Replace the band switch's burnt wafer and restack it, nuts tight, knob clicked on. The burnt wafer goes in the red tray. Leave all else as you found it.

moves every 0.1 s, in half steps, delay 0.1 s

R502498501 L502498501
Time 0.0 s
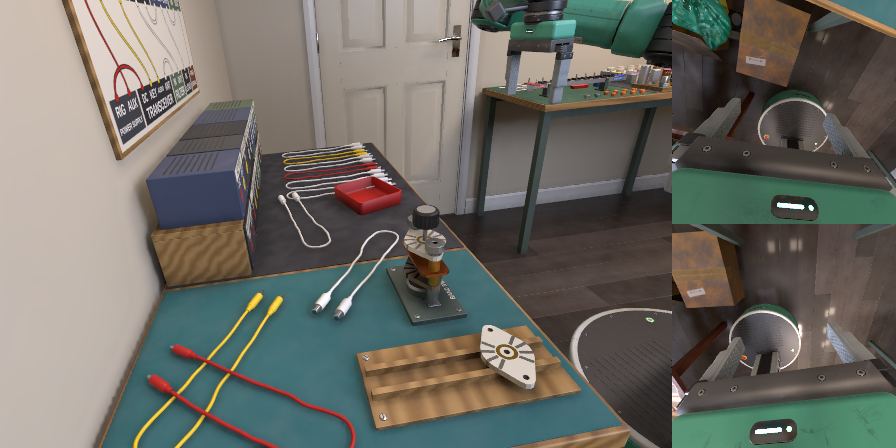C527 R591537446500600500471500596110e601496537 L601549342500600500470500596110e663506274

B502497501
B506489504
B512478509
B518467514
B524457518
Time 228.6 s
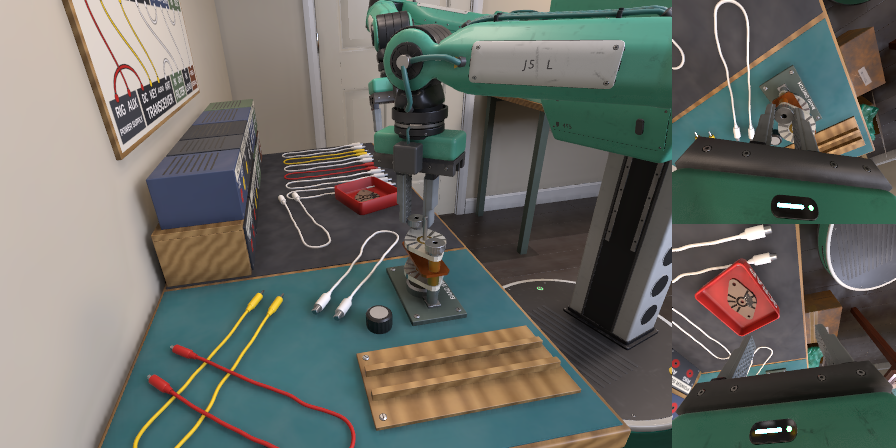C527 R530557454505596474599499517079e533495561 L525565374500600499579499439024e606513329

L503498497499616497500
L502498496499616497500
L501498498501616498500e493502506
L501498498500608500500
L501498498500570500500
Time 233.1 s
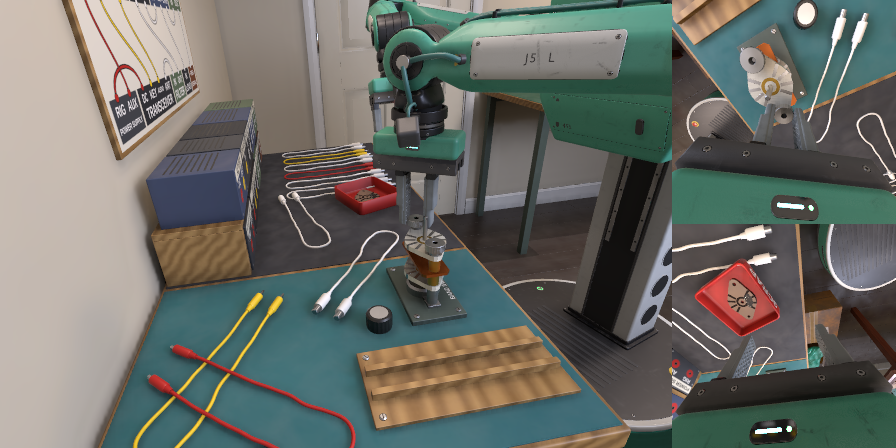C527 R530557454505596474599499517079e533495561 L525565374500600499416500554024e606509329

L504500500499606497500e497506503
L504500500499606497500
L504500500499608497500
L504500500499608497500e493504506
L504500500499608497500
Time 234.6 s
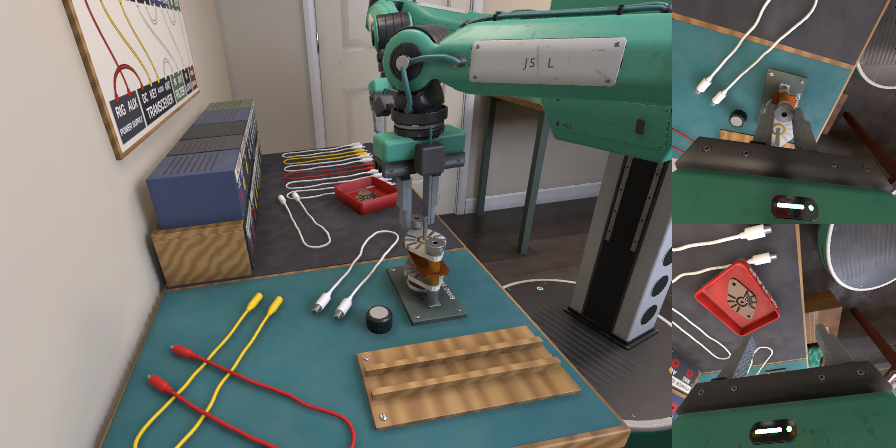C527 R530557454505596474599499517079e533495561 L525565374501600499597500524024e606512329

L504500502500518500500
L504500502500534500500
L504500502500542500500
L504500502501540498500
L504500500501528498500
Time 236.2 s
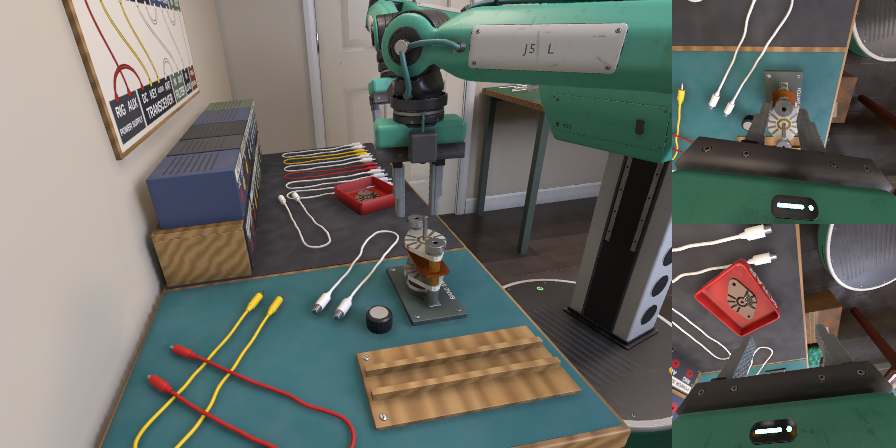C527 R530557454505596474599499517079e533495561 L525559374501600499600499505035e606510330

L499394497500406500500
L496400490500404500500
L485418474502404501500
L474436459502402501500e492464518
L462462441500404500500
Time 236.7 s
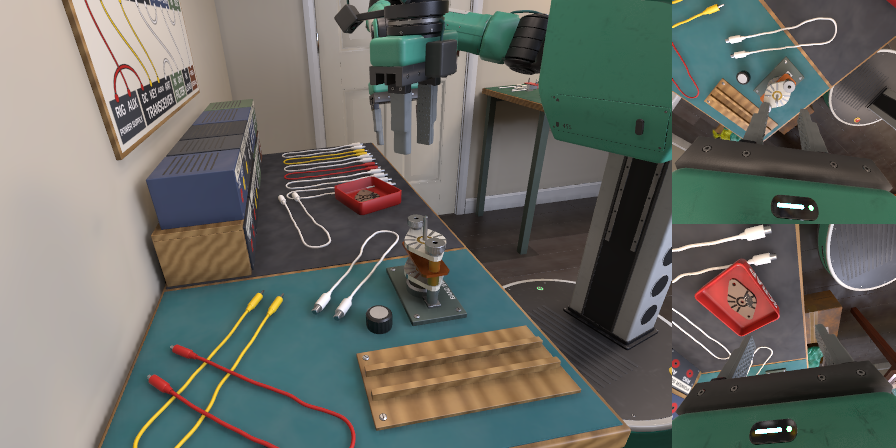C527 R530557454505596474599499517079e533495561 L522535370501600501563499578038e606497332

L456480429497404501500
L454504424499404502503
L460524431499404502500e477512518
L470548444499402502500e480522511
L480566461497402501500e484526506
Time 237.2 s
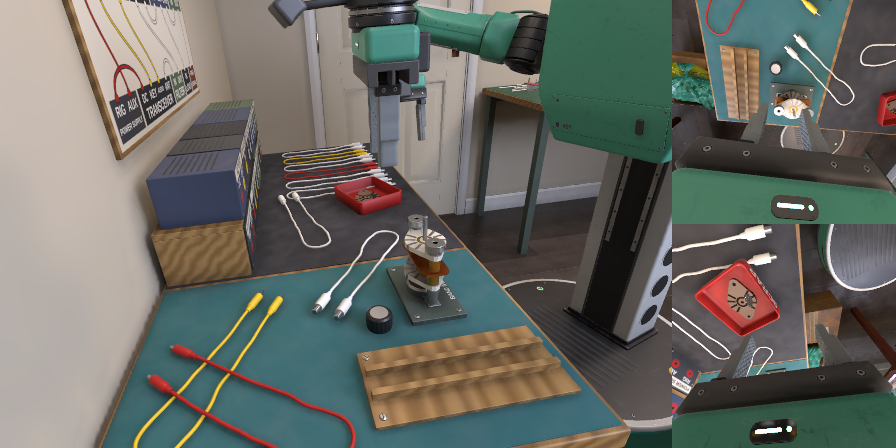C527 R530557454505596474599499517079e533495561 L511534353500600501481499598041e602495337

L490588478497402501500e493538497
L498602490497402501503e497546492
L504608495500402500500e498550490
L505610498500402500500
L503610499499402502500
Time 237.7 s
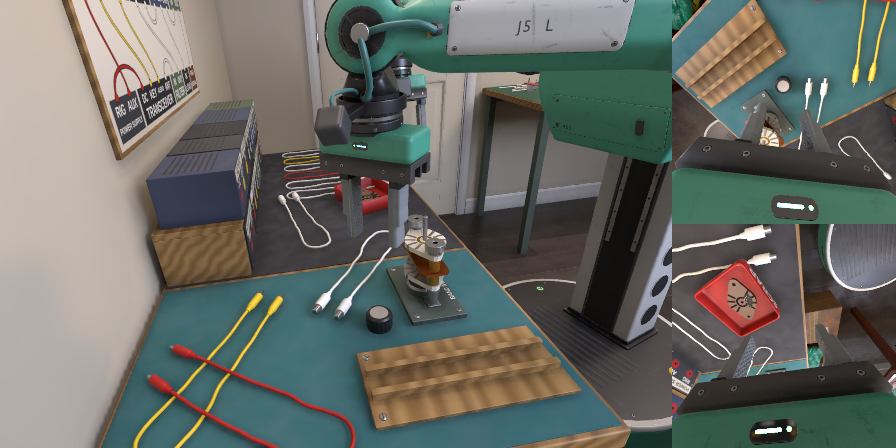C527 R530557454505596474599499517079e533496561 L509559349501600499412501548044e601504336

L503604499497408501500
L504584500500424500500
L504558500500446500500e493528506
L503528499499472502500
hold
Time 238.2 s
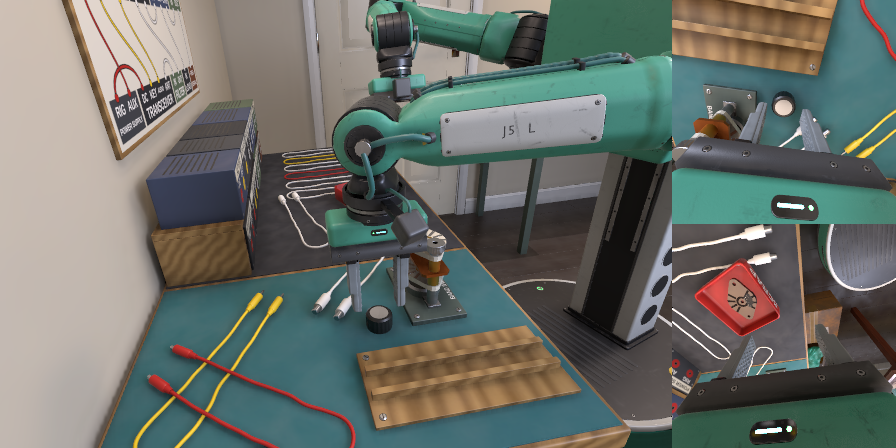C527 R530557454505596474599499517079e533495561 L509581348501600499401501484044e600516335

hold
hold
L502512501
L504524502
L504532500
L503526499502500501500
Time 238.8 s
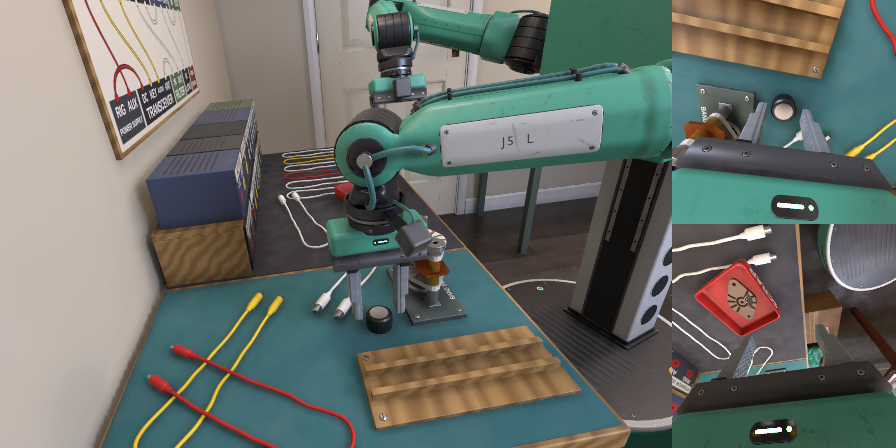C527 R530557454505596474599499517079e533495561 L509584349501600499402500483044e600517335

L503516499
hold
hold
L502496501500500500479
hold
hold
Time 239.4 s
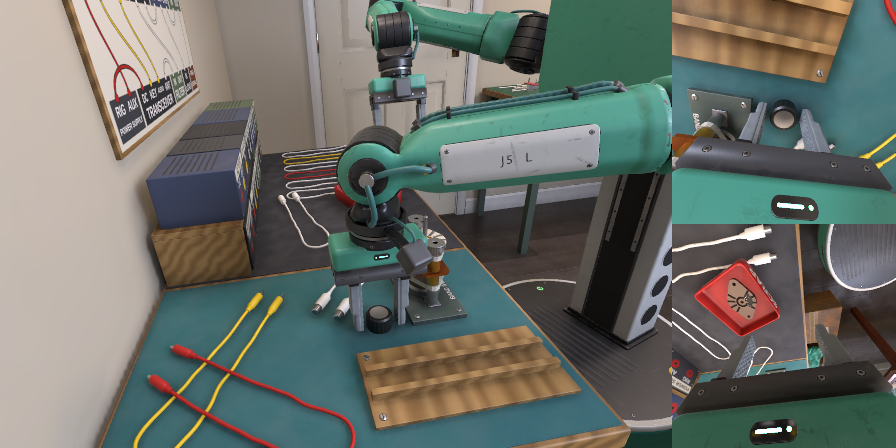C527 R530557454505596474599499517079e533495561 L509588348501600499402501483044e600520335

L503498499
hold
L503496499
L502484501
L502464501
L502436501
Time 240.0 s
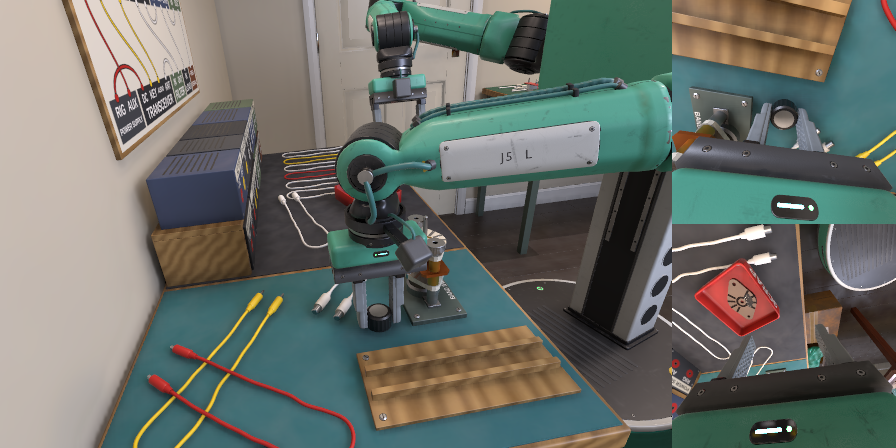C527 R530557454505596474599499517079e533495561 L509586348501600499402501483033e600519335

L502408501e498456504
L504388502e498444506
L505384504e496444509
L517396516e506450502
L537410535e520454489
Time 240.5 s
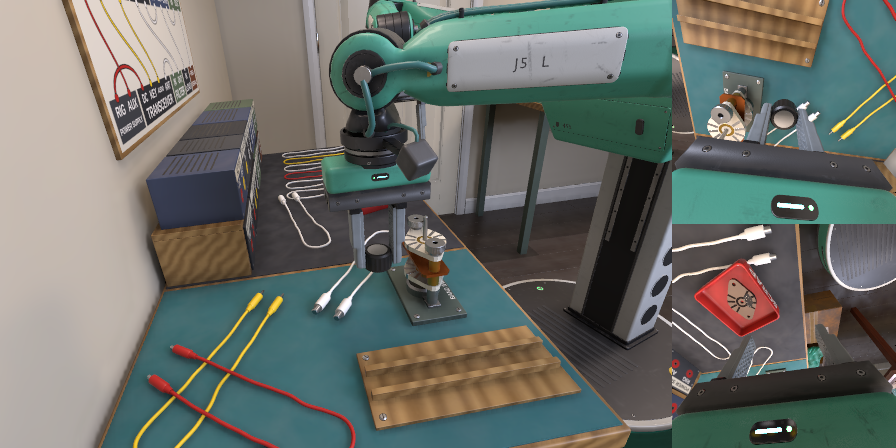C527 R530557454505596474599499517079e533495561 L509561349500600499402500483033e601508335

L562438554498500499500e532464476
L578470568e537480470
L572500561e531498472
L550522541e519508482
L526526522
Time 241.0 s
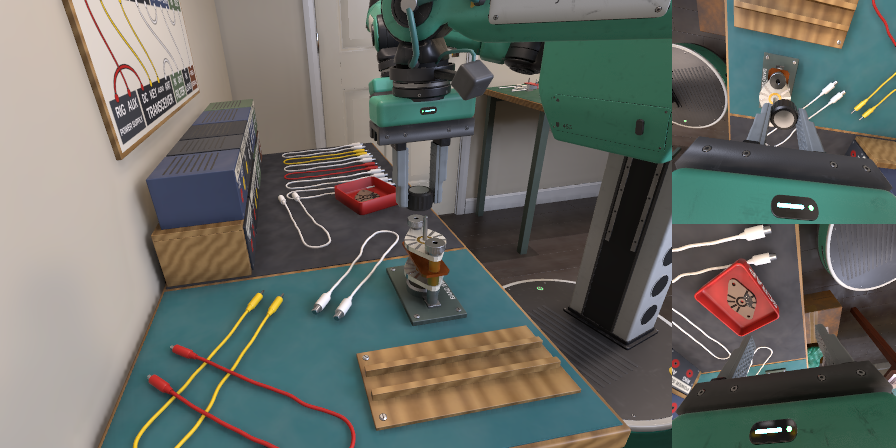C527 R530557454505596474599499517079e533495561 L525552363500600498401500483033e610499328

L509516508
hold
hold
L504506502
L504512500
L504516500
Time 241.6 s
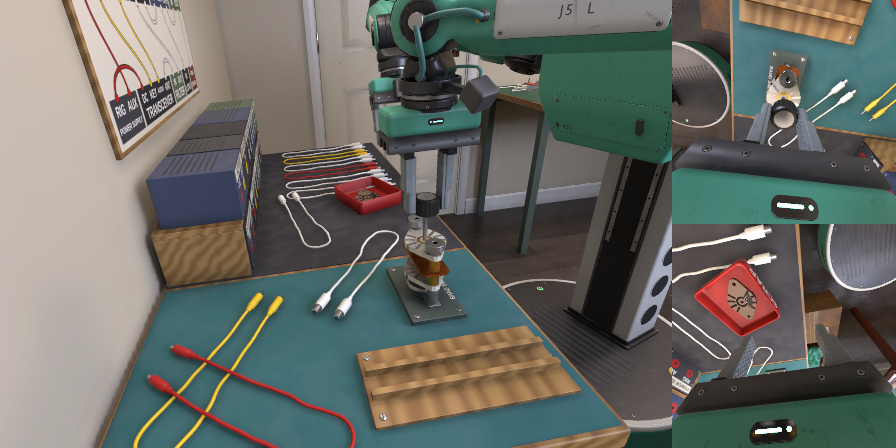C527 R530557454505596474599499517079e533495561 L526555365501600499402501483033e611501327

L503514499
L503516499
L503520499
L503518499
L503520499
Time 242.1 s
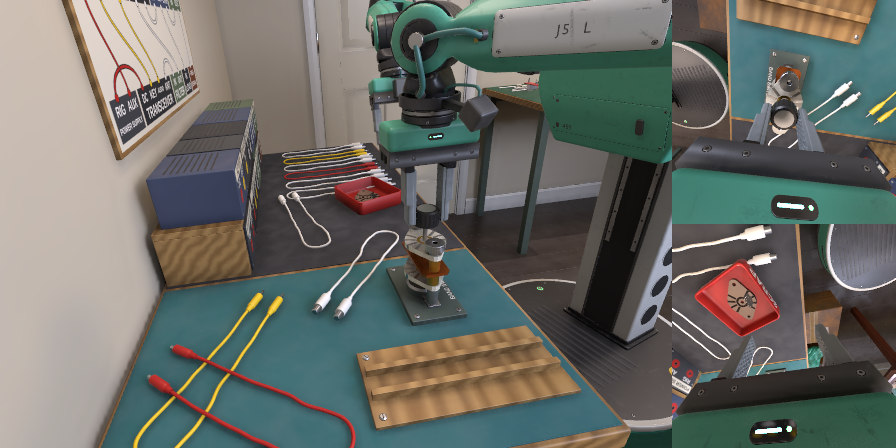C527 R530557454505596474599499517079e533496561 L527559365501600499401501483033e611503327

L503526497
L503532497
L503534497
hold
hold
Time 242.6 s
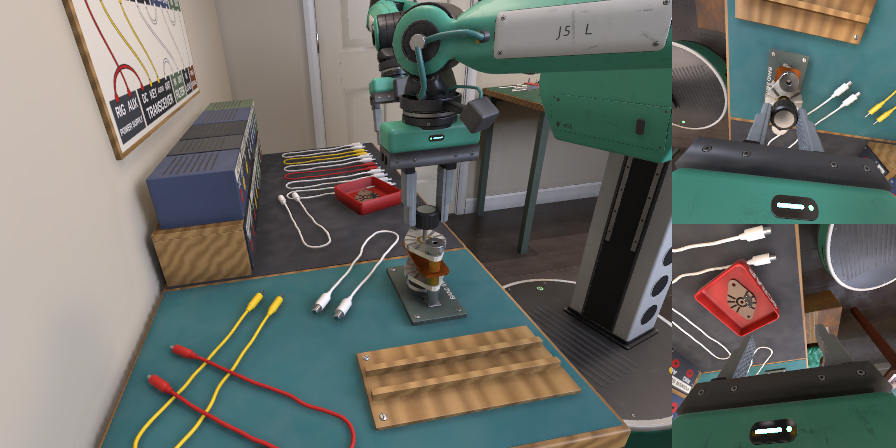C527 R530557454505596474599499517079e533495561 L526560365500600498402500483033e611503327

L503522497
L503514497
L503504497
L503496497
L503494497
hold
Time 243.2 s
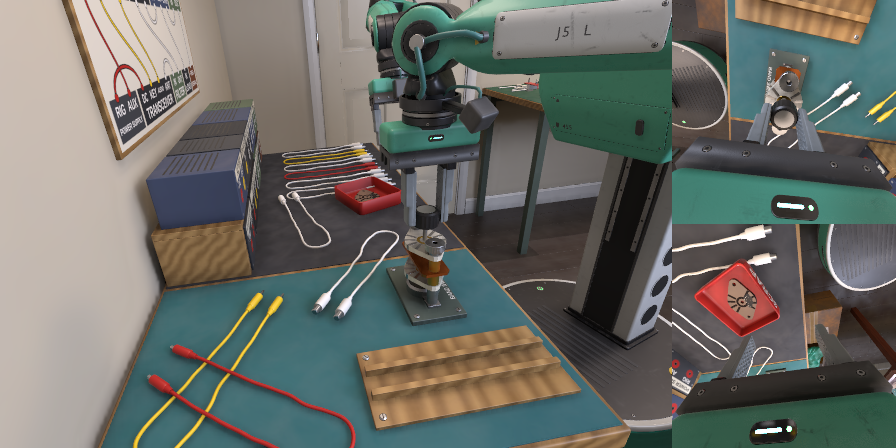C527 R530557454505596474599499517079e533496561 L526560365500600498401500483033e611503327

hold
hold
L503498499500500500500
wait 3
L503498499500500500511
hold
hold
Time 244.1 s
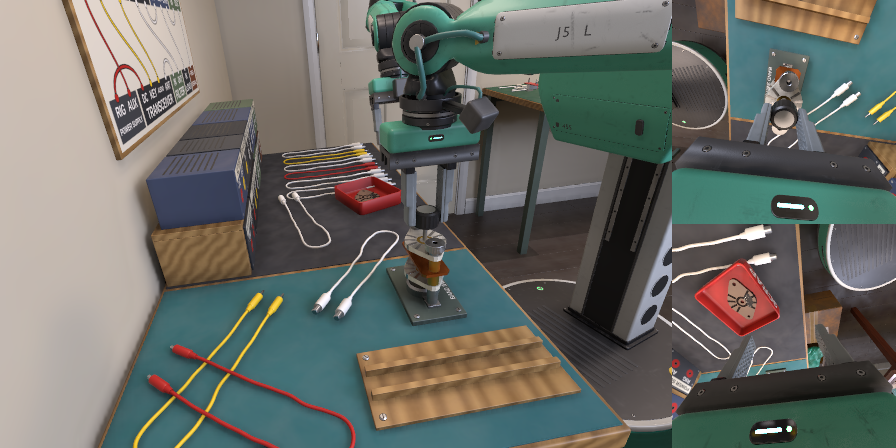C527 R530557454505596474599499517079e533495561 L526560365500600499401500483034e611503326

hold
hold
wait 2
L503486499
L503468499501500498500
L506442500
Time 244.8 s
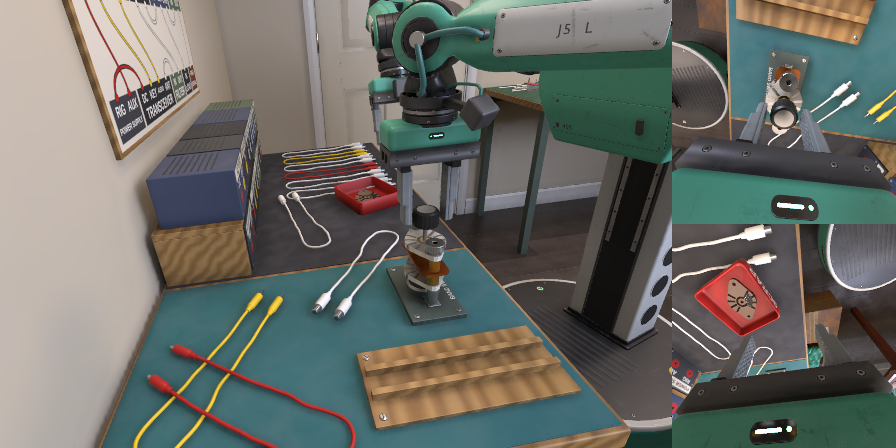C527 R530557454505596474599499517079e533496561 L527558365500600498401500483044e611503326

L512424503500500500515
L530420506
L553428509500500500526e530464486
L571442513e542468479
L577454513500500500506e545476476
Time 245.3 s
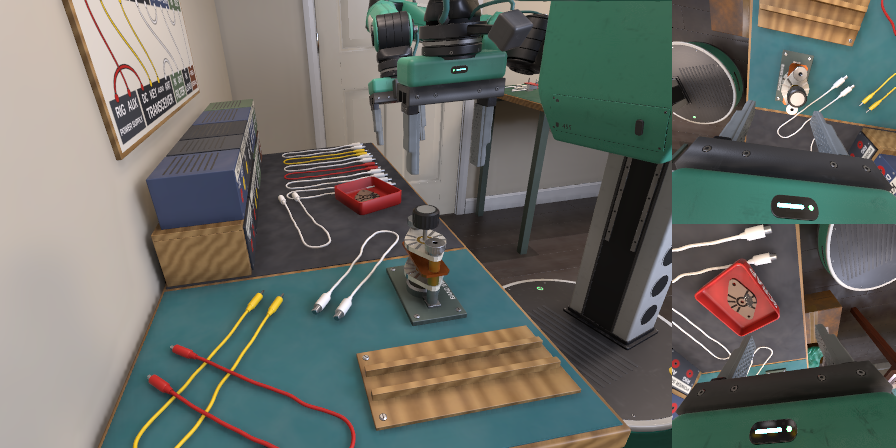C527 R530557454505596474599499517079e533495561 L534540366501600499402500483074e615495325

L567468511
L549480508
L526490505
L510496502
hold
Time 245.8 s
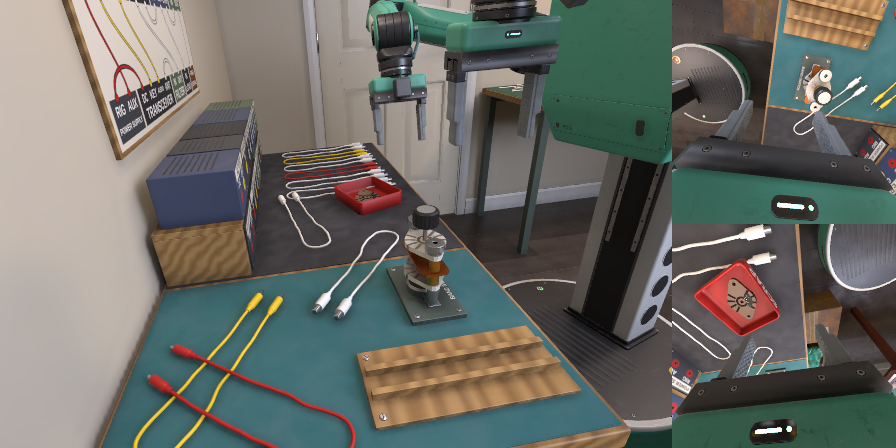C527 R530557454505596474599499517079e533496561 L546534369500600499401500483080e624491320

hold
hold
hold
hold
hold
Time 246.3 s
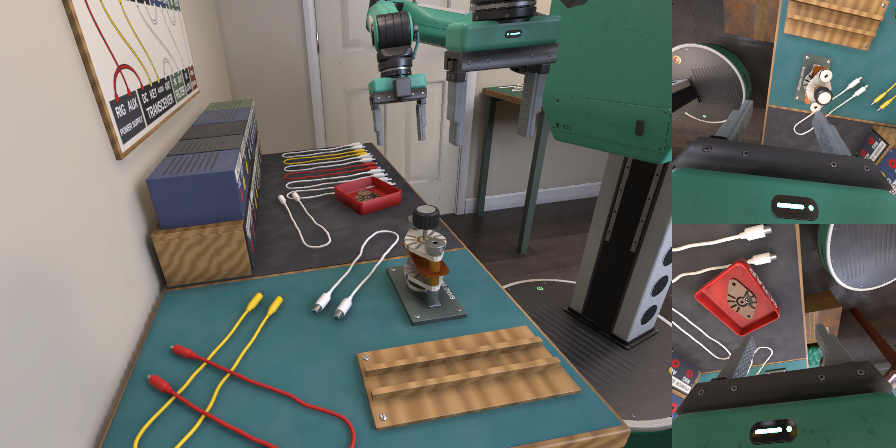C527 R530557454505596474599499517079e533496561 L546534369501600499402500483080e624491320

hold
hold
hold
hold
hold
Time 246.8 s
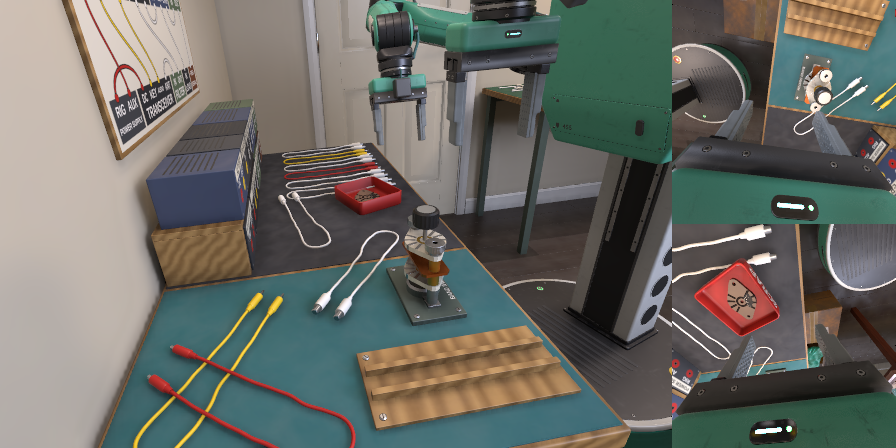C527 R530557454505596474599499517079e533496561 L546534369501600499402501483080e624491320

done
